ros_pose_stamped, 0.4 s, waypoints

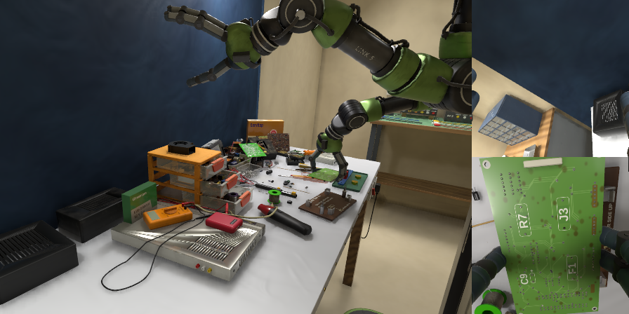R 367 -112 101, -4 0 -100, -98 22 4, 77, tips 0 -46 145, 12 48 146, -12 48 146. L 565 443 493, 93 35 -9, 12 -54 -84, 126, tips 0 75 145, 12 -74 147, -12 -74 147. Base. Camera 169 945 475, 45 -84 -30, -87 -49 3
right_pose: {position: {x: 0.3669, y: -0.1123, z: 0.1006}, orientation: {x: 0.626, y: -0.779, z: -0.014, w: 0.014}}
right_gripper: {position: 0.0774}
right_thumb: {thumb_x: 0.0000, thumb_y: -0.0463, thumb_z: 0.1448}
right_index: {index_x: 0.0115, index_y: 0.0483, index_z: 0.1465}
right_middle: {middle_x: -0.0115, middle_y: 0.0482, middle_z: 0.1464}
left_pose: {position: {x: 0.5654, y: 0.4428, z: 0.4934}, orientation: {x: -0.702, y: 0.230, z: -0.525, w: 0.423}}
left_gripper: {position: 0.1261}
left_thumb: {thumb_x: 0.0000, thumb_y: 0.0752, thumb_z: 0.1454}
left_index: {index_x: 0.0115, index_y: -0.0741, index_z: 0.1465}
left_middle: {middle_x: -0.0115, middle_y: -0.0741, middle_z: 0.1465}
base: {forward: 0.0000, left: 0.0000, turn_left: 0.000}

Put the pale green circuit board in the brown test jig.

right_pose: {position: {x: 0.3642, y: -0.1115, z: 0.1026}, orientation: {x: 0.626, y: -0.779, z: -0.012, w: 0.012}}
right_gripper: {position: 0.0628}
right_thumb: {thumb_x: 0.0000, thumb_y: -0.0289, thumb_z: 0.1432}
right_index: {index_x: 0.0115, index_y: 0.0337, index_z: 0.1457}
right_middle: {middle_x: -0.0115, middle_y: 0.0336, middle_z: 0.1457}
left_pose: {position: {x: 0.5599, y: 0.4443, z: 0.4954}, orientation: {x: -0.701, y: 0.229, z: -0.527, w: 0.423}}
base: {forward: -0.0008, left: 0.0003, turn_left: 0.000}
